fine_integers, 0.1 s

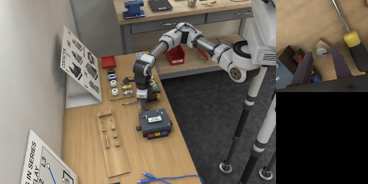R 683 91 42, 0 0 -100, 7 -100 0, 35. Base. Camera 498 966 926, 17 -72 -67, -98 -18 -6
68338,9111,4211,31388,1124,-40,3467,0,0,0

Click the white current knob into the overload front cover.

68337,9111,3311,31382,1158,-18,0,-15,-4,0
